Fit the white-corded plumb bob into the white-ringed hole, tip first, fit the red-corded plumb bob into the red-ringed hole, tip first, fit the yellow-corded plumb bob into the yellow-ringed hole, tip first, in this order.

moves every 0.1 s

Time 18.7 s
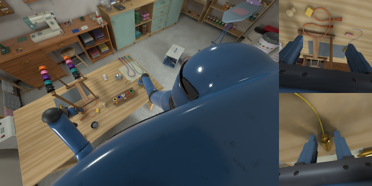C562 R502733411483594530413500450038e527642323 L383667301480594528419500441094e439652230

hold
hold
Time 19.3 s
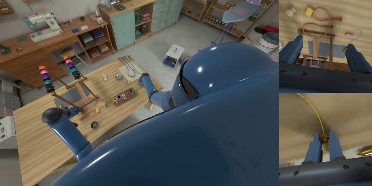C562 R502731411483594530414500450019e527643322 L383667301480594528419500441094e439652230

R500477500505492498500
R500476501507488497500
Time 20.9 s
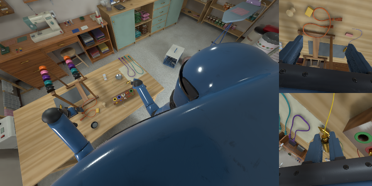C562 R482710395478580556489555417019e531652291 L383667301480594528419500441094e439652230

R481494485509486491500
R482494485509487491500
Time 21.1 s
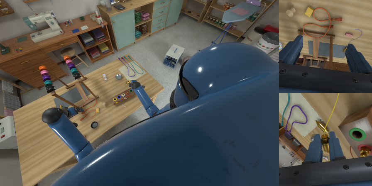C562 R478708392478577559502561421019e531653289 L383667301480594528419500441094e439652230

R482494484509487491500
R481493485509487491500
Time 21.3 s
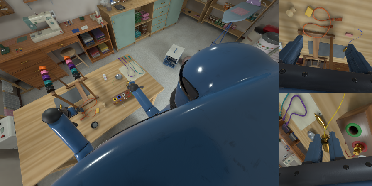C562 R474707388477575563514566426019e532653286 L383667301480594528419500441094e439652230

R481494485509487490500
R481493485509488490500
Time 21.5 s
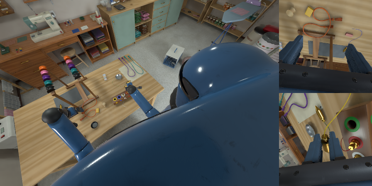C562 R470706385477572565527569433019e533653285 L383667301480594528419500441094e439652230

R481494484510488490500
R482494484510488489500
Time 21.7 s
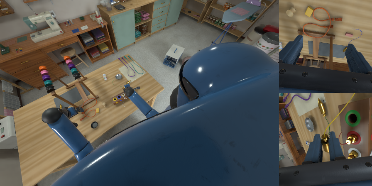C562 R466705382476569568538572441019e534653283 L383667301480594528419500441094e439652230

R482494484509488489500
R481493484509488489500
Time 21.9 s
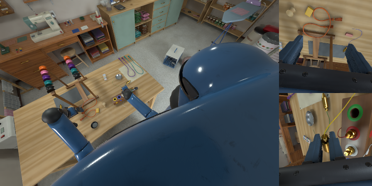C562 R462703378476566571549572451019e534653283 L383667301480594528419500441094e439652230

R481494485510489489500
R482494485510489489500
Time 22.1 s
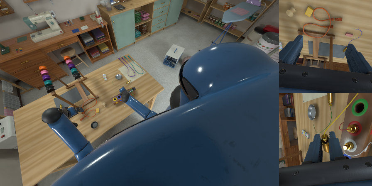C562 R458702375475563574559570461019e534653282 L383667301480594528419500441094e439652230

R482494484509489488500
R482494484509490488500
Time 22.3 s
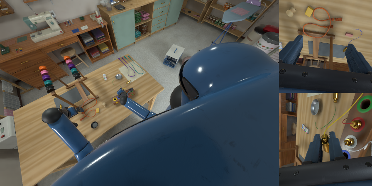C562 R454701371474560576569567471019e534653282 L383667301480594528419500441094e439652230

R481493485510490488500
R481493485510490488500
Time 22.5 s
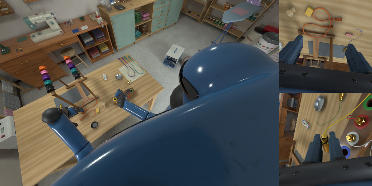C562 R449699368474556579577562481019e533653283 L383667301480594528419500441094e439652230

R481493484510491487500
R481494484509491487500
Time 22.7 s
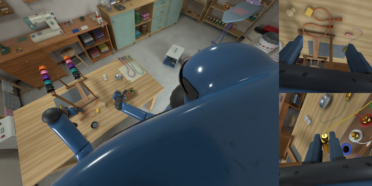C562 R445698364474552581583555492019e532653283 L383667301480594528419500441094e439652230

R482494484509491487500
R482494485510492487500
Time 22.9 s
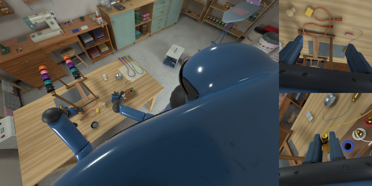C562 R441697361473549583589546501019e530653284 L383667301480594528419500441094e439652230

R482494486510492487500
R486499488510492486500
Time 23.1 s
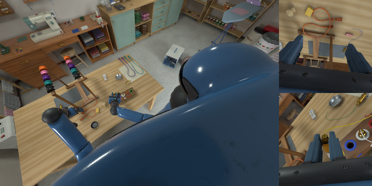C562 R437696358473545585593536510019e528653284 L383667301480594528419500441094e439652230

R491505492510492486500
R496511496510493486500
